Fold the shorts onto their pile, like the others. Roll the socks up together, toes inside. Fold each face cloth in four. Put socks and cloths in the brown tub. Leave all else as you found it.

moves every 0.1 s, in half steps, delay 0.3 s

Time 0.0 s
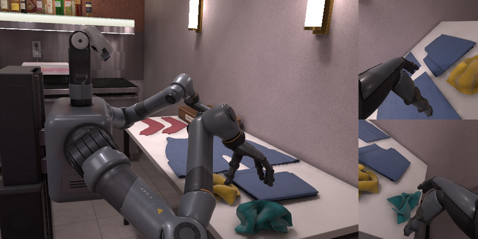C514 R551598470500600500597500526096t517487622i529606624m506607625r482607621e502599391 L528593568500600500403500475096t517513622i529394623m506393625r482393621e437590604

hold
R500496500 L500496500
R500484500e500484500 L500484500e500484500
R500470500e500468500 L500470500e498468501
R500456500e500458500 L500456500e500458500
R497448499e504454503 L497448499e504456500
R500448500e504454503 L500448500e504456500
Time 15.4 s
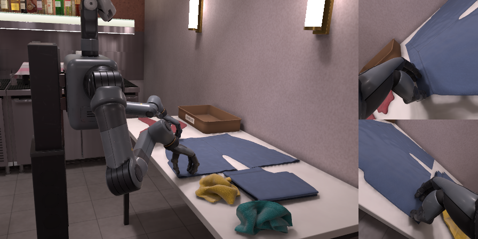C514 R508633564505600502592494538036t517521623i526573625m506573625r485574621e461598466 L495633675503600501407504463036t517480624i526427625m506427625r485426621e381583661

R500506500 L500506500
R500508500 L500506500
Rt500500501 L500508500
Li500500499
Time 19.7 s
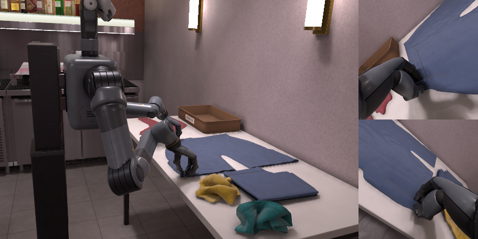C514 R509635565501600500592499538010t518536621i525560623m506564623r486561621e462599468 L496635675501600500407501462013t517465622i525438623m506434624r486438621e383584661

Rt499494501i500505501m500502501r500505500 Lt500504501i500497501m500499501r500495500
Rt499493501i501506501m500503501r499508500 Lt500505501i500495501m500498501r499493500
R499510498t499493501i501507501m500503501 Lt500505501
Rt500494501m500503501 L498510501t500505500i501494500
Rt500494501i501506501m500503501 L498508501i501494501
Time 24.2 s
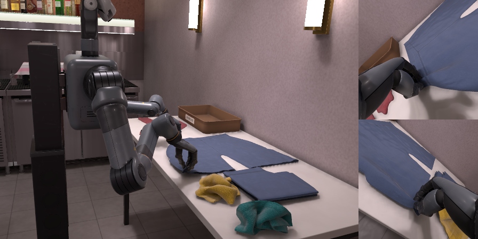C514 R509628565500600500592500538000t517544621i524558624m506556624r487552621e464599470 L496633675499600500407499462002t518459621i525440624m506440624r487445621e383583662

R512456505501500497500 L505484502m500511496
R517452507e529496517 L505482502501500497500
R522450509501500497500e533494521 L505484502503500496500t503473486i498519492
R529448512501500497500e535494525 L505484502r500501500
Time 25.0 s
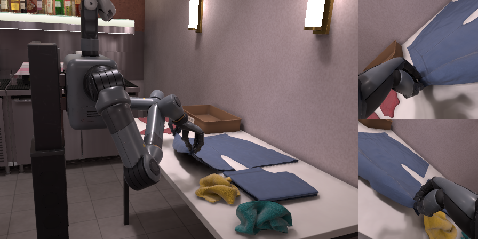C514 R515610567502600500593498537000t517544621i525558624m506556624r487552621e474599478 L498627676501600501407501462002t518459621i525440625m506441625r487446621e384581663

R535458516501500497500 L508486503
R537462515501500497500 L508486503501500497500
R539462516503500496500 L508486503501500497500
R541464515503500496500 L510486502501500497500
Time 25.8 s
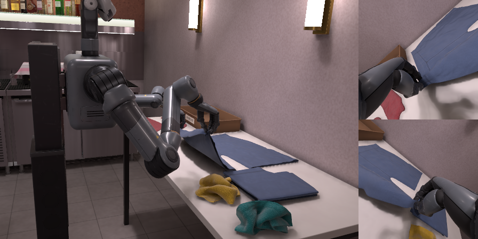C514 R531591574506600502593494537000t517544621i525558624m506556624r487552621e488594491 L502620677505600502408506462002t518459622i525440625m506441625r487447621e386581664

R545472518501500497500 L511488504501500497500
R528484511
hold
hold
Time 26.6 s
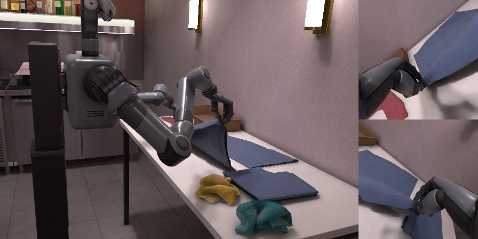C514 R546581581509600503592491537000t517544621i525558624m506556624r487552621e496587499 L505616678508600503408509462002t518459622i525440625m506441625r487447621e389581665

hold
hold
hold
hold
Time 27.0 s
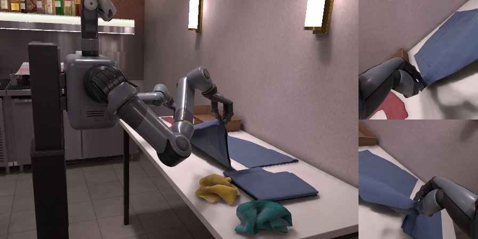C514 R546581580509600503592490537000t517544621i525558624m506556624r487552621e496587499 L506616678509600504408509462002t518458622i525440625m506441625r487447621e389581665

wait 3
B503500500
B513500500
B527500499
R508504503500500500500 B541500499
B551500499
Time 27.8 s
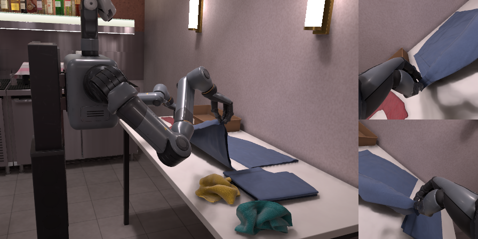C514 R546581580509600503592490537000t517544621i525558624m506556624r487552621e496587499 L506616678509600504408509462002t518458622i525440625m506441625r487447621e389581665

B558500499
B560500499
B560500500
R499498498 B555500500
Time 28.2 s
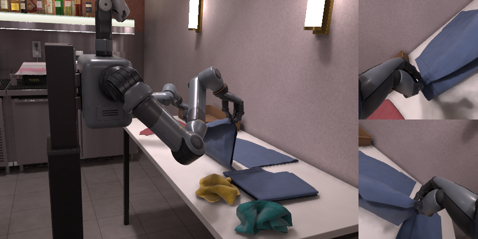C514 R561581586510599503592490537000t517544621i525558624m506556624r487552621e511588504 L521616684509600504408510462002t518458622i525440625m506441625r487447621e404581671

B547500500
B537500499
B524500500
hold
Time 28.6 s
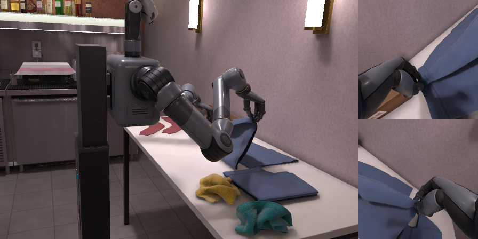C514 R585582595509600503592490537000t517544621i525558624m506556624r487552621e535587513 L546616693508600504408509462002t518458622i525440625m506441625r487447621e428581680

hold
hold
hold
hold
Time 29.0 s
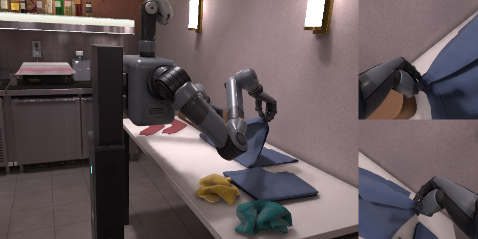C514 R597582599509600503592491537000t517544621i525558624m506556624r487552621e546587517 L557617697508600504408509462002t518458622i525440625m506441625r487447621e439581684

hold
hold
hold
hold
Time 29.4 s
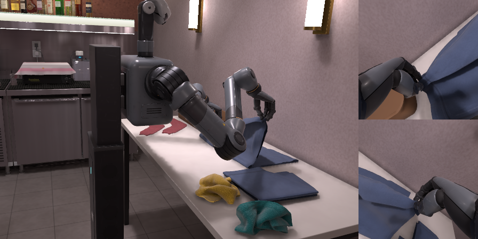C514 R595581599509599503592490537000t517544621i525558624m506556624r487552621e545588517 L555616697509600504408509462002t518458622i525440625m506441625r487447621e438581684

R500500500
hold
hold
hold
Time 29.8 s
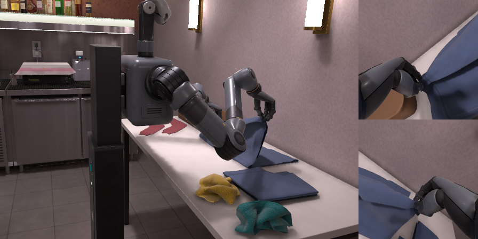C514 R595581599510599503592490537000t517544621i525558624m506556624r487552621e545588517 L555616697509600504408509462002t518458622i525440625m506441625r487447621e439581684

hold
hold
R520514508 L503504501
R538530517 L504508503
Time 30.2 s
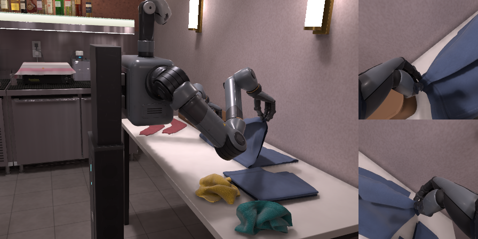C514 R595581599509599503592490537000t517544621i525558624m506556624r487552621e545588517 L555616697509600504408509462002t518458622i525440625m506441625r487447621e439581684

R543536519 L506508504499500503500
R542536517 L506508504
R539536516502500499500 L506508504
R537536515 L504510503
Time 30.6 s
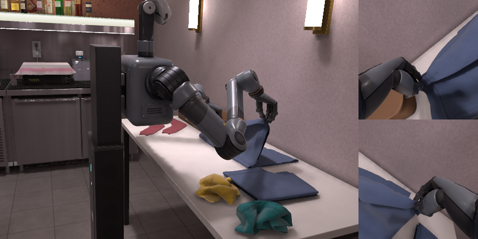C514 R599585601509600503592490537000t517544621i525558624m506556624r487552621e546587518 L556617697509600504408509462002t518458622i525440625m506441625r487447621e439581684

R535536516 L504510503498500501500
R534536514501500497500 L504510503
R533538512 L506510504r500501500
R531538513 L506510504501500502500
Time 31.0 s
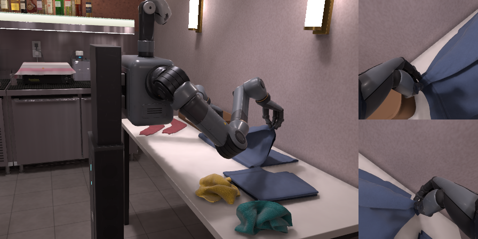C514 R608593605509600503592490537000t517544621i525558624m506556624r487552621e546587520 L557619698507600503408508462002t518458622i525440625m506441625r487447621e441581684

R529538512503500496500 L505510502499500503500
R529540512 L504510503
R528540511 L504512503499500503500
R525538510501500497500 L504512503
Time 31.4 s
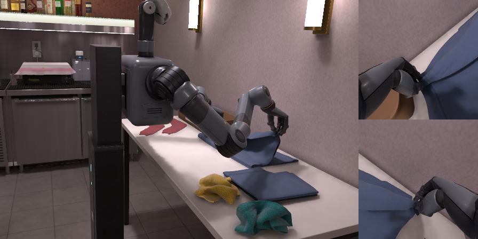C514 R615601608510599503592489537000t517544621i524558624m506556624r487552621e546587522 L558621699506600503408507462002t518458622i525440625m506441625r487447621e442582684

R522538509 L504510504
R520536508501500497500 L504510503
R517532507 L504510503499500503500
R514532506502500499500 L504510503
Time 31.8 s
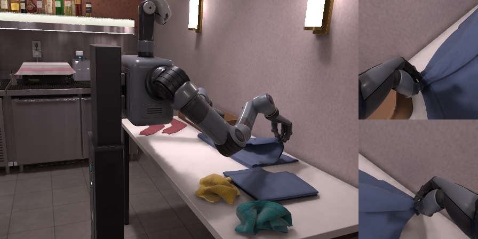C514 R621609610511599504592488537000t517544621i524558624m506556624r487552621e546587525 L559624699504600502408505462002t518459622i525440625m506441624r487448621e444583684

R514532506 L504508503m500511495
R513532504 L503508501498502501500
R513528504 L503508501499502503500
R511528504 L503508501499500503500
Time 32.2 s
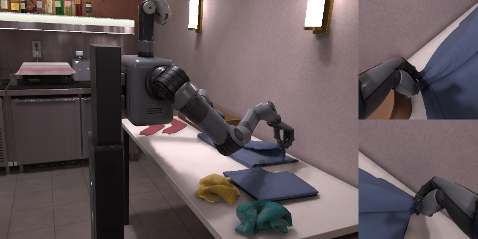C514 R625617612513599505592486537000t517544621i525558624m506556624r487552621e546587527 L560626700503600501408503462002t518459622i525440625m506441624r487448621e446583683

R509528504e503496505 L503508501
R508526503 L502508504
R507524501 L502508504499500503500
R505522502 L503508501
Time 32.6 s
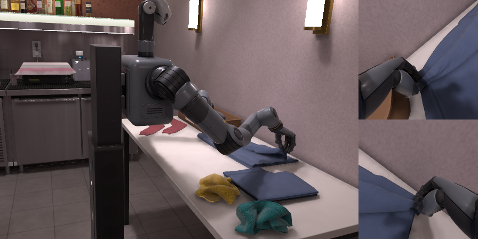C514 R628624613513599505592486537000t517544621i524558624m506556624r487552621e545587529 L561628700502600501407502463001t518459622i525440625m506441624r487448621e447583683

R503514501
Lt503472485
hold
hold
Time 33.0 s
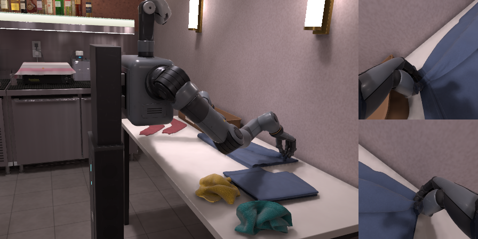C514 R630630614513599505592486537000t517544621i524558624m506556624r487552621e546587531 L561630701500600500407500462001t518459622i525440625m506441624r487448621e448584683

R500502500 Lt503472486
Rt503518492i499485495m500494497r500501500 L500502500t502480491i499516494m500508497r500498500
R503502501501500497500t501502499i500495498m500500499r499506500 Lt500495499i499507498m500503499r499494500
Rt500491502i500501500m500503500r499507500 L503502501t499507501i500501499m500499500r499492500
R502502499t500486502i500505500m500507500r499510500 Lt499511502i500497500m500496500r499492500
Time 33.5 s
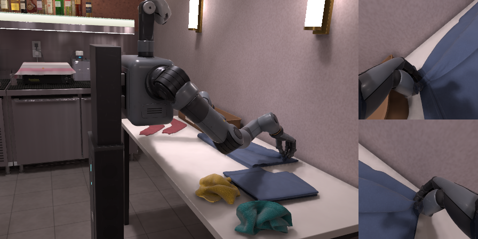C514 R630630614513599505592486537000t517544621i524558624m506556624r487552621e545587531 L561630701500600500407500462001t518459622i525440625m506441624r487448621e448584683

R503502501t500488502i500503500m500504500r500504500 L503502501t499508501i500499500m500498500r500497500
Rt500488501i501507500m500507500r499507500 L504502500t499511501i501494500m500494500r499494500
R504500503t500496500i500503500m500502500r500503500 L505500502t500503500i500498500m500498500r500498500
Rt500495500i501506500m500506500r499506500 L505500502t500505500i501494500m500494500r499493500
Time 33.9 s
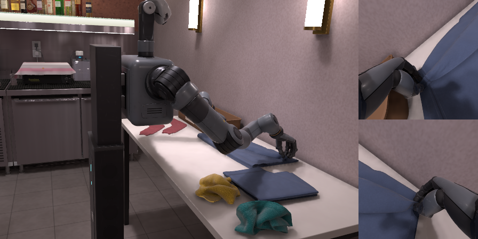C514 R631631614514599506592485537005t517538622i525559624m506559624r486559621e545587531 L562630701500600500407500462008t517464623i525440625m506440625r486440621e449584683

R505500502501498497500t500499500i500503500m500503500r500503500 L505500502t500500499i500498500m500498500r500498500
R508500503t500496500i500504500m500505500r500505500 L508498503t500504500i500496500m500495500r500495500
R508500503501500497500r500503500 L511498504
R513498507503500496500t500498500 L516498505
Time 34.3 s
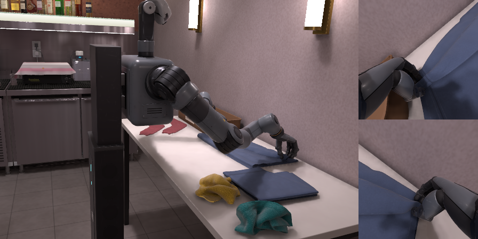C514 R631631614514599506592485537020t517528623i525565624m506564624r486565621e546587532 L563631701500600500407500462020t517472624i525435625m506436625r486436621e450584683

R520498508502500495500 L519498506t500501500i500499500
R521496507502500495500 L520496508
R516494505502500495500 L520496508
R508490503 L517492507
